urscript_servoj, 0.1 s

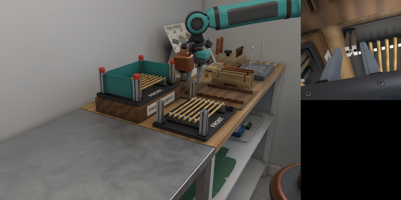R joints -41 3 97 0 80 -60, 535 413 105, 0 0 -100, -98 -19 0, 32. Base. Camera -117 1295 439, 67 -65 -36, -70 -71 -1
servoj([-0.7179, 0.0564, 1.6869, -0.0045, 1.3978, -1.0483])
rq_move(180)
set_base([0.000, 0.000, 0.0000])

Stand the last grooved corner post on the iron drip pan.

servoj([-0.6908, 0.0553, 1.6235, 0.0032, 1.4590, -1.0764])
rq_move(171)
